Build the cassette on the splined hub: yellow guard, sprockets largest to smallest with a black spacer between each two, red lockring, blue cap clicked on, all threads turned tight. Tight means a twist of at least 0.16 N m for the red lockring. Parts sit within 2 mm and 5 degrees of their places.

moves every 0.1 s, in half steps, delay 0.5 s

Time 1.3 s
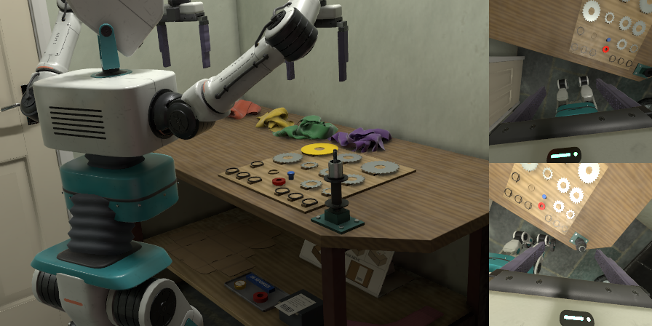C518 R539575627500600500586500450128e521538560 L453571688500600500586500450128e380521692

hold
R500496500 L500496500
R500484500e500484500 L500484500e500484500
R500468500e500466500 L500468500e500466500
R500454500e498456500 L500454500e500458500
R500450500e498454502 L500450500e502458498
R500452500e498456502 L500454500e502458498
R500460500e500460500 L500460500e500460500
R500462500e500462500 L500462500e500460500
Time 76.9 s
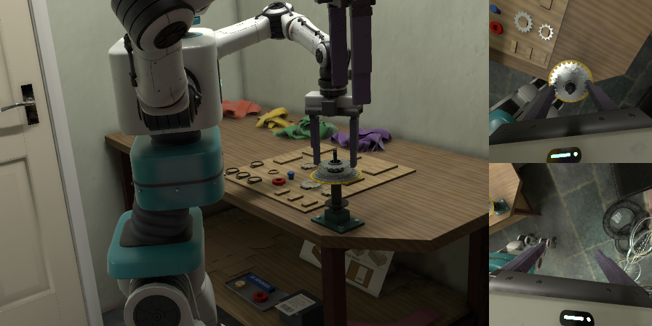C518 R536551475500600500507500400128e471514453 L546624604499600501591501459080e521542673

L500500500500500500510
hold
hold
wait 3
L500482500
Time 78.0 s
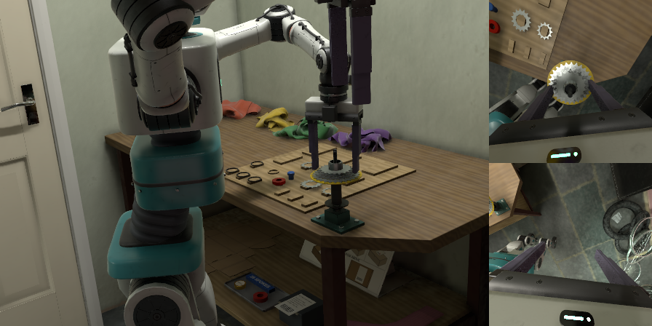C518 R536551475500600500507500400128e471514453 L546627604499600501591501459090e521544673

L479468532
L467494552
L461512570
L458526581
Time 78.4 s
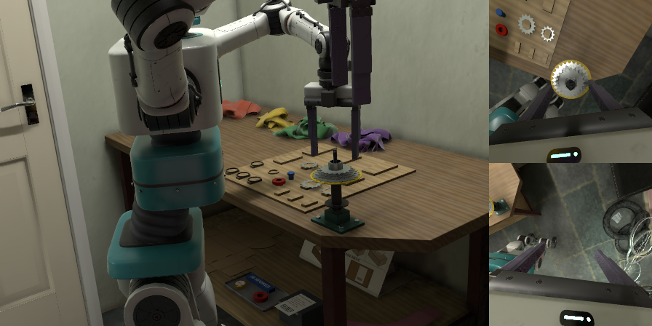C518 R536551475500600500507500400128e471514453 L546616605500600501591501459090e520539674

L458540585
L460546584
L462548584e428530560
L462548584e421528554
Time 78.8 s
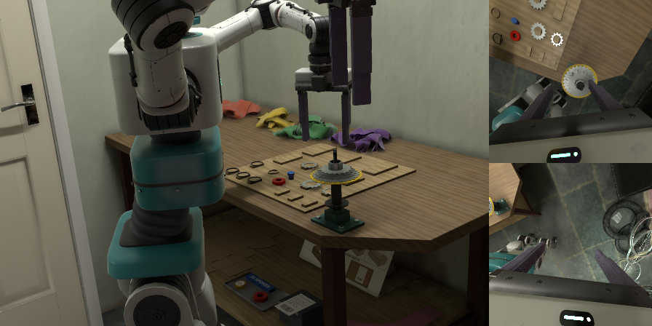C518 R536551475500600500507500400128e471514453 L541611614500600500591500459090e514536681

L462546582
L460546580
L458548581
L454548579502500500460
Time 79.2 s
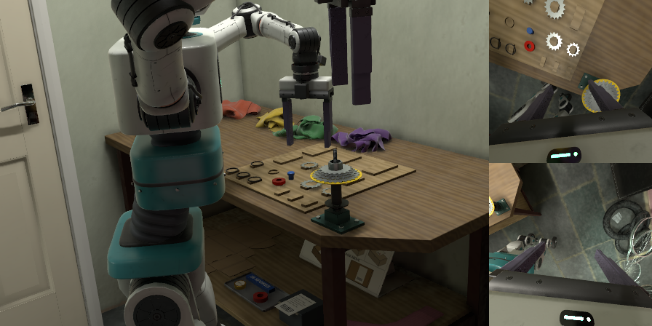C518 R536551475500600500507500400128e471514453 L532620633500600500591500459090e500543697

L449546575500500500460
L445546574500500500460
L441546572
L439546568502500502481
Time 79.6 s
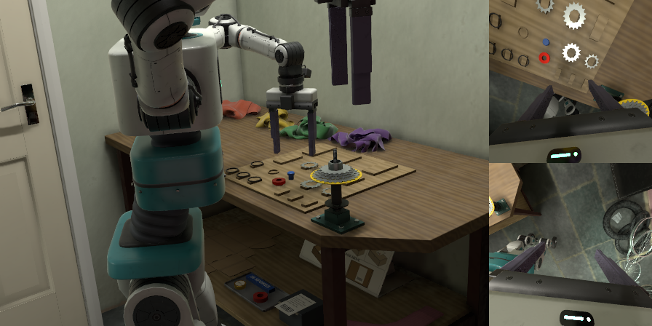C518 R536551475500600500507500400128e471514453 L524630651500600500591500459090e481551709

L436544563
L439538556
L450530543e426514479
L467520527e454512484
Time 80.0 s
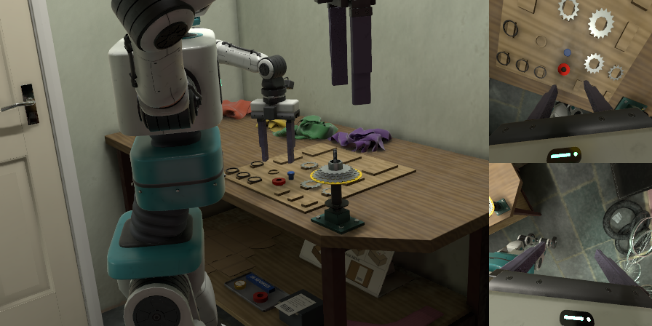C518 R536551475500600500507500400128e471514453 L512641668500600499591500459056e457559714

L487510511e479504494
Le496500500
L500498500
hold
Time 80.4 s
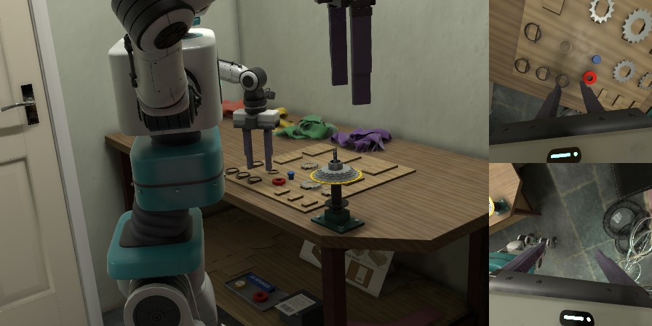C518 R536551475500600500507500400128e471514453 L499650681499600500591501459048e435562711

hold
L500516502
L500532502
L498532500
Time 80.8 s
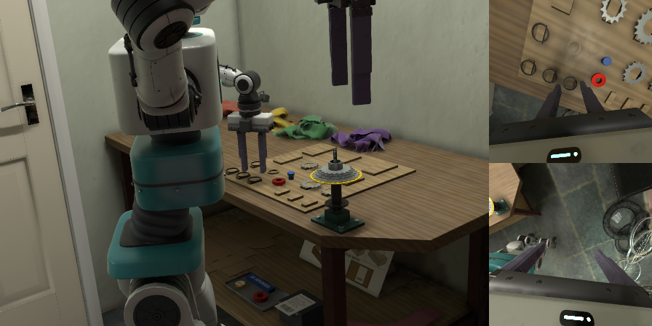C518 R536551475500600500507500400128e471514453 L496652684499600500591501459048e428564709

L498526500
L498516500
L500504500
hold
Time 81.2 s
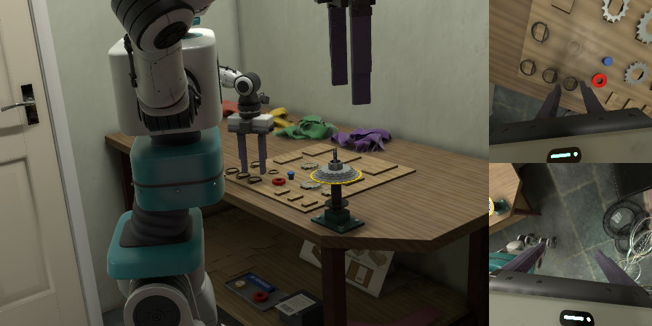C518 R536551475500600500507500400128e471514453 L496653684499600500591501459048e429564709

L500500500500500498482
L500500500
hold
hold
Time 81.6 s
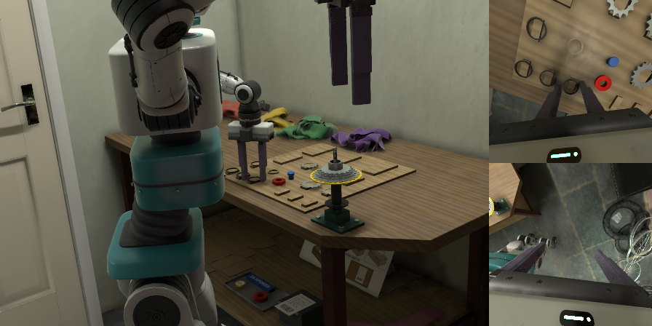C518 R536551475500600500507500400128e471514453 L495659684499600500591501459048e431563710

hold
hold
hold
hold
L506470495
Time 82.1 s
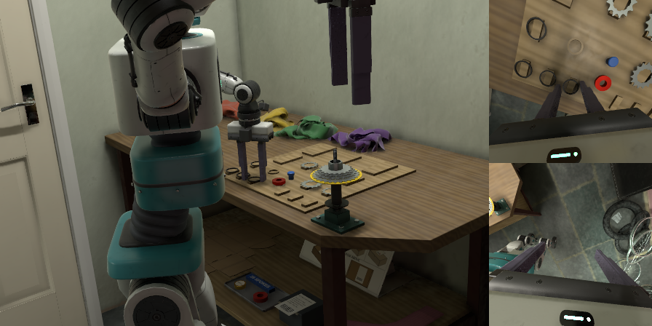C518 R536551475500600500507500400128e471514453 L495659684500600500591500459048e431563710

L515442490
L532440477
L551448463
L565454451
L573456442
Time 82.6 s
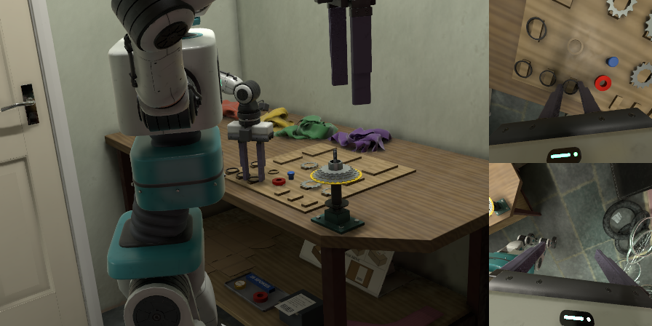C518 R536551475500600500507500400128e471514453 L495658684500600500591500459039e431563710

L572456435
L565456427
L554454420
L546452417e604464479
